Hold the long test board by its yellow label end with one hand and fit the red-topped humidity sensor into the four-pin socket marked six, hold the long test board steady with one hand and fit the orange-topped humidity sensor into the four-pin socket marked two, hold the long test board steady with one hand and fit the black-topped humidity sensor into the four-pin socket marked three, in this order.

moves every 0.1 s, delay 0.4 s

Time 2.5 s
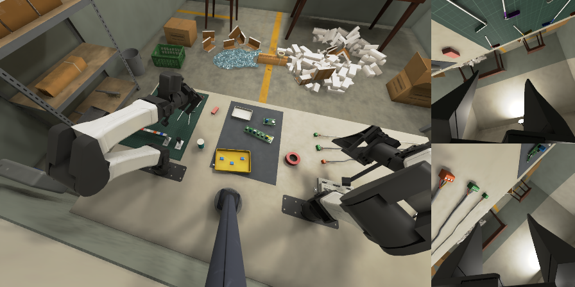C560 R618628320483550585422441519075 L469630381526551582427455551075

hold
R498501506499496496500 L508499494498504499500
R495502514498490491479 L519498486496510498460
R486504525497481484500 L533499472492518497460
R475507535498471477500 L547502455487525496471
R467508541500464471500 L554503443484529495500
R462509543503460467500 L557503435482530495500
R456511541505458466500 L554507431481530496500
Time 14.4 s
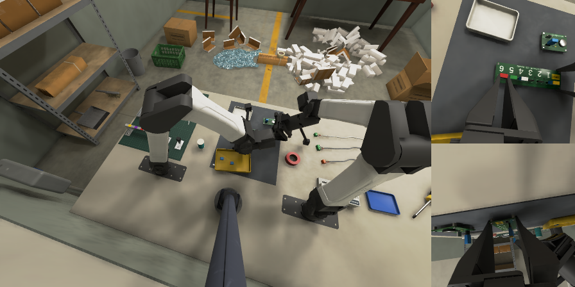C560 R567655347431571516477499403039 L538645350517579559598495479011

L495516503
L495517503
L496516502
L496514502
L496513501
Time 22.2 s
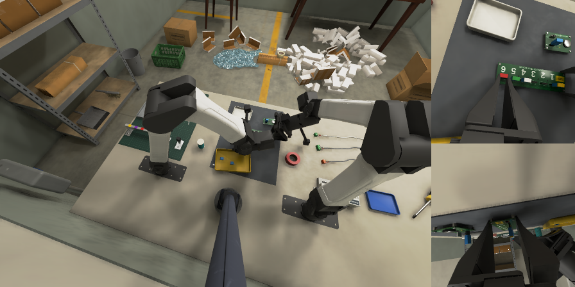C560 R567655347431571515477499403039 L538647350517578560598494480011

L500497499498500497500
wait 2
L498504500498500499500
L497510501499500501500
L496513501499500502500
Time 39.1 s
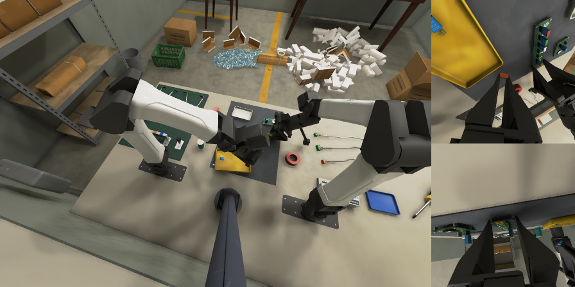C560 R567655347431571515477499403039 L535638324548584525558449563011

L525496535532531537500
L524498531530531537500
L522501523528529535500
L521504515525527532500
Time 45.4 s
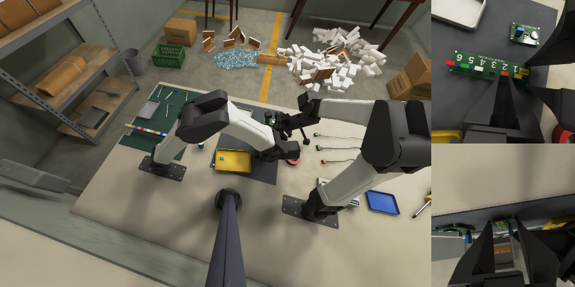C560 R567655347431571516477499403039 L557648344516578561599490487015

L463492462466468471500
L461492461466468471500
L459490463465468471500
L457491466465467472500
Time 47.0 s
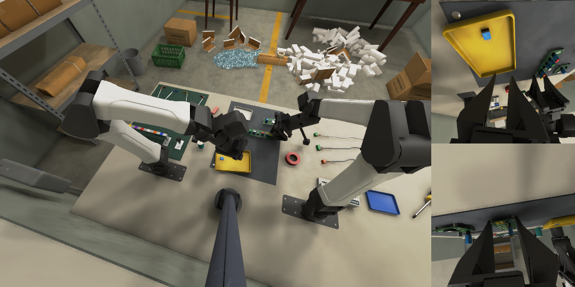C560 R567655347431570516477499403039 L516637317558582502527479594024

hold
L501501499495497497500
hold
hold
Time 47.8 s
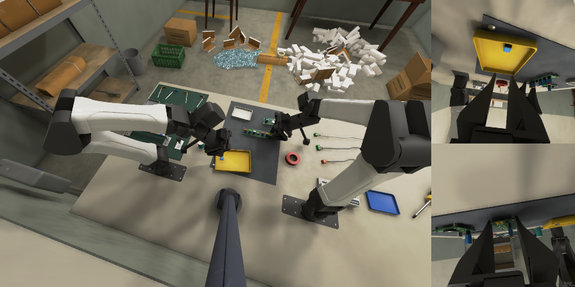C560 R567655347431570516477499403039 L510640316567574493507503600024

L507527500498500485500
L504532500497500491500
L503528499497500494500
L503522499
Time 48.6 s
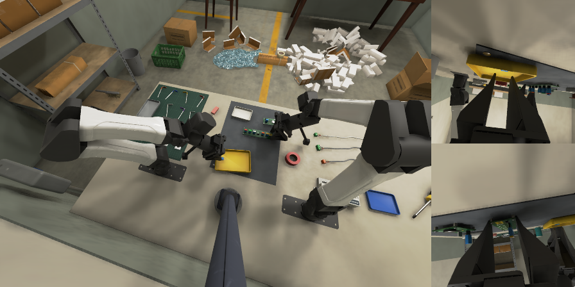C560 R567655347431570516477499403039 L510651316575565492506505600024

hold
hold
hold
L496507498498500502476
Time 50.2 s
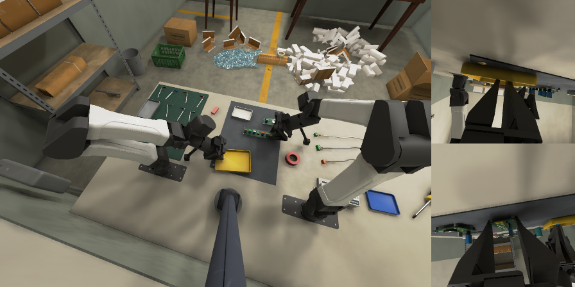C560 R567655347431571516477499403039 L511652316576565493509501600011

L519483534546529532500
L525482535543530532500
L530482535541531531500
L534483535539532531500
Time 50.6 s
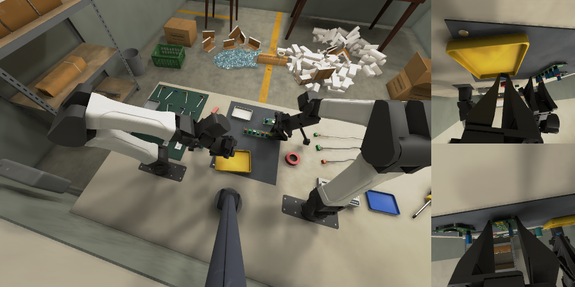C560 R567655347431571516477499403039 L518643319565576504527472592011

L536484533537533531500
L537487532535533532500
L538490530534534532500
L537493528533534533500
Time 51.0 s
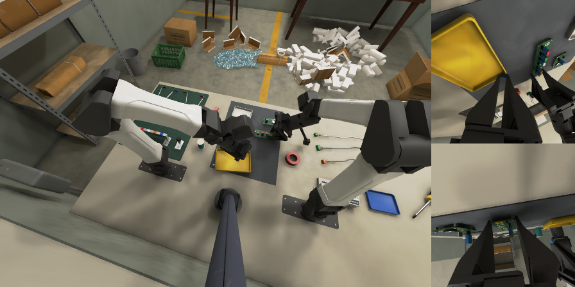C560 R567655347431571516477499403039 L527639327548586519555454570011

L535495527532534533500
L533498525531534534500
L531499523530533534500
L526502519527531532500
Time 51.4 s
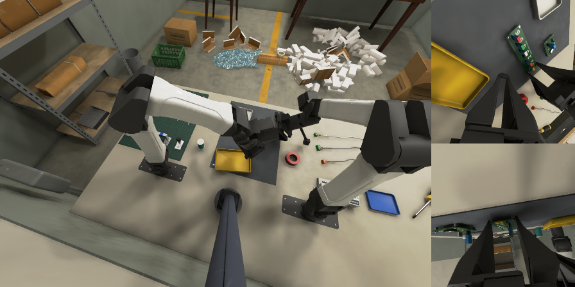C560 R567655347431571516477499403039 L538636334534588533580454539011

L522504515524528529500
L517509509519523523500
L514513507514518516500
L515514512510511510500
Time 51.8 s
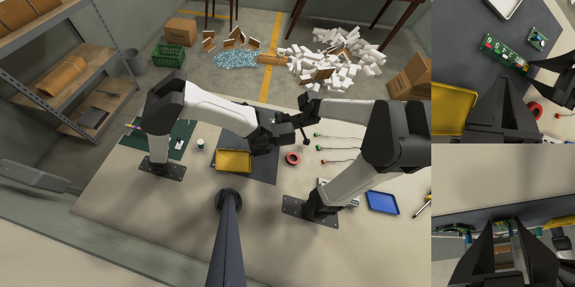C560 R567655347431571516477499403039 L547636340523586546595471507011

L517514518507505504500
L512517519505501502500
L505519516504500503500
L501516514503499502500
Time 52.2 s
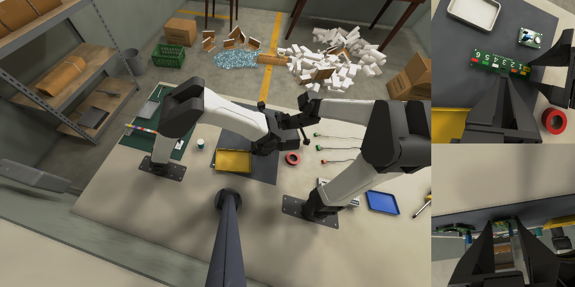C560 R567655347431571516477499403039 L551639343516582555599491486011

L499512510503499502500
L499510507502500502500
hold
hold
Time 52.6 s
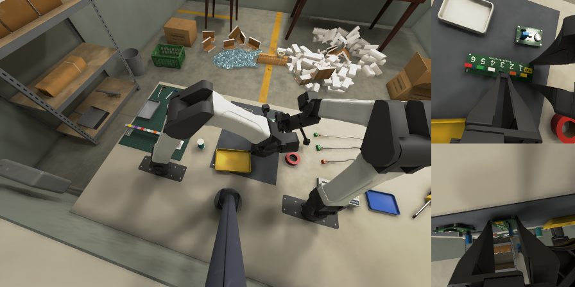C560 R567655347431571516477499403039 L552644346514581557598495483011

hold
L496514504501499502500
L496517503500499502500
L496521504
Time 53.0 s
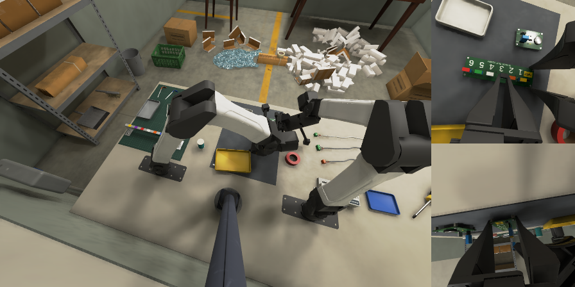C560 R567655347431571515477499403039 L553644347514581557598495483011

L496523504
L497522504
L497520504500499501500
L497518503
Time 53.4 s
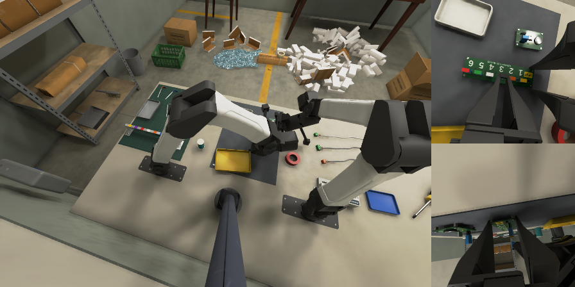C560 R567655347431571515477499403039 L553645347514581557598495483011

L496516503
L496515503
L496515503499499502500
hold
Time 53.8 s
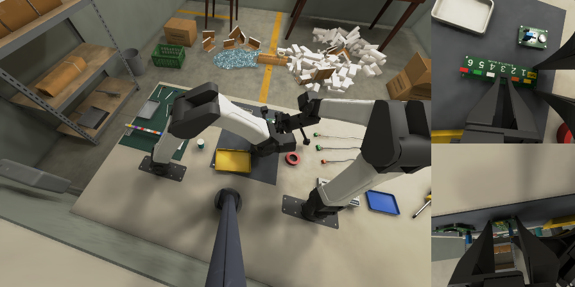C560 R567655347431571515477499403039 L553648348514581557598495483011

hold
L488530496494501508500
L481545489488502513500
L473560482483503517500
L465573476478503521500
L457582472475503525500
L451589469472503527500
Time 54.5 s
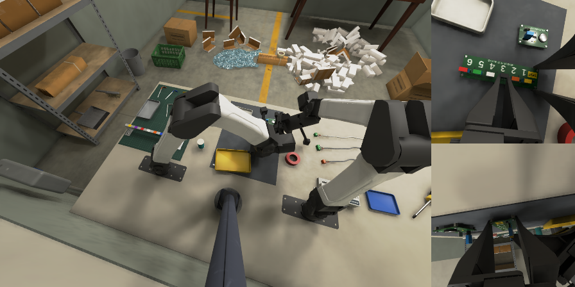C560 R567655347431571516477499403039 L553648347515581557598494483011

L450589468471502528500
L451586469472502527500
L457574473476502524500
L465564478480502520500
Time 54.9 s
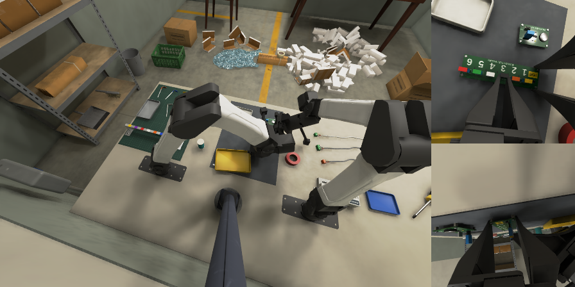C560 R567655347431571516477499403039 L553650347515581556598495482011

L474549485485502515500
L484533492491502510500
L494518495496502505500
L502504496501502501500
L504501497502502500500
L504501497502502499500
L502505496500502501500
L500510495499502502500
L499511495
hold
L499511495498502502500
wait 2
L499511495498502502510
L499511495498502502504
L499509495
L500495495500501500500
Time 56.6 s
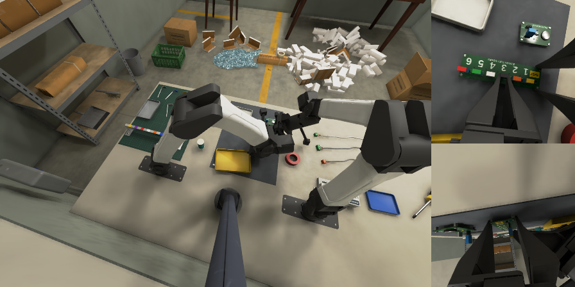C560 R567655347431571516477499403039 L553650347515581557598495482011

L500479495501499498500
L496470493502499499500
R500503498498500500517 L489463490502499501500
L478452489502500502500
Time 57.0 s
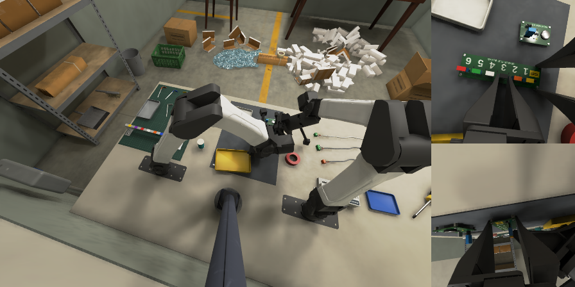C560 R567655347431571516477499403039 L553650347515581557598495482015

R501503501 L466444491502501503500
R502504502500499498500 L456443497500501501500
R502503500499499499500 L449448503499500500500
R503496493498497499500 L446462507498499501500
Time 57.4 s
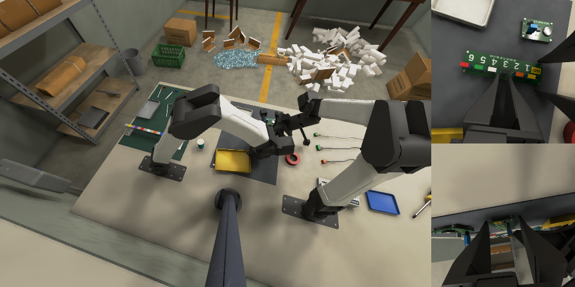C560 R566655346430570514477496403056 L551647344513581556598497481015

R506487486496496500500 L452475509498499502525
R513471483496495500500 L464487508498499503500
R521455483498495501500 L475495506
R531444491502497501500 L484500503499500503500
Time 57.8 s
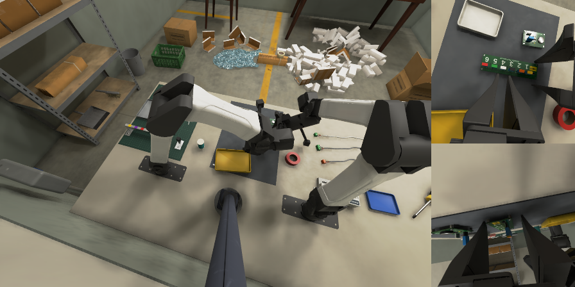C560 R566655346430570514477496403056 L542632344516581556598493481015

R537440499506499501500
R535451504507501502500
R529467505504502502500
R518481501
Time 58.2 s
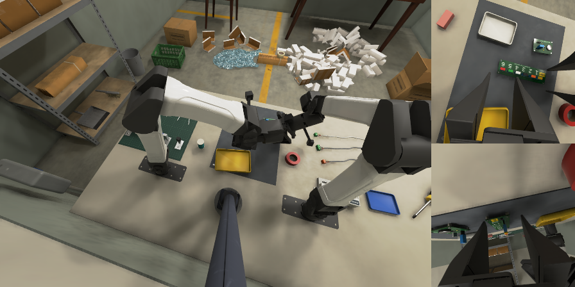C560 R571649343430571510480493402056 L534628346515581556598494483040

R509489500
hold
hold
hold
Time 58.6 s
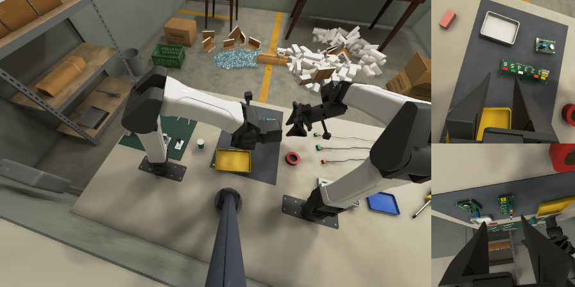C560 R581639345431571516477499403056 L534629346514581556598495482040

hold
hold
hold
hold
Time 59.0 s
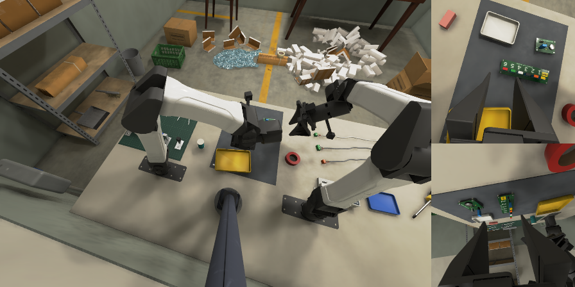C560 R582638344431571515477498403056 L534629346514581556598495482040

hold
hold
hold
hold
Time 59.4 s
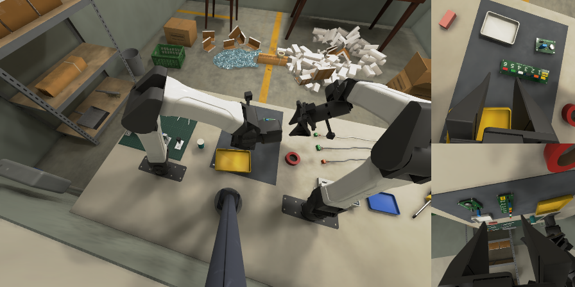C560 R581638344431571515477498403056 L534629346514581556598495482040

hold
hold
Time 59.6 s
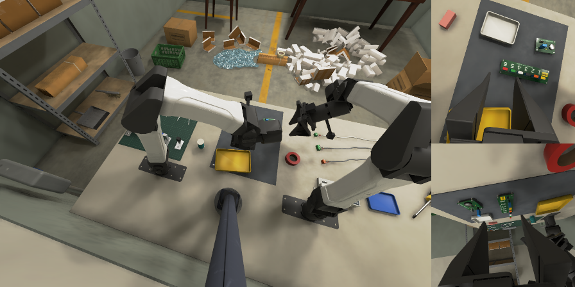C560 R581638344431571515477498403056 L534629346514581556598495482040

hold
hold
hold
hold
hold
hold
hold
R499497503
hold
hold
hold
hold
hold
hold
hold
L495499500
done
